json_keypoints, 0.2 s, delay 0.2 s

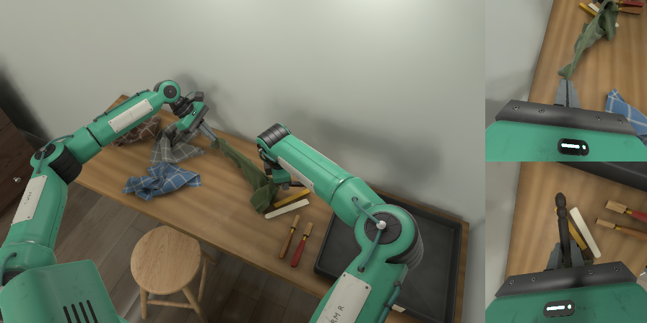R 684 -64 77, 12 -20 -97, -88 -47 -1, 18. L 745 223 80, 7 -68 -73, -100 -1 -8, 2. Base. Camera 133 -191 927, 53 26 -80, 44 -90 0
{"right": {"points": [668.9, -39.9, 193.8, 700.4, -54.5, 77.3, 666.8, -72.6, 76.8]}, "left": {"points": [736.8, 304.8, 166.8, 733.7, 222.6, 78.7, 755.6, 222.8, 80.5]}, "base": [0.0, 0.0, 0.000]}

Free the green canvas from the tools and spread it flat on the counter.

{"right": {"points": [668.6, -46.3, 190.8, 691.4, -67.9, 74.6, 673.8, -77.5, 74.6]}, "left": {"points": [739.9, 321.2, 169.7, 739.8, 240.3, 80.6, 759.7, 240.8, 82.3]}}
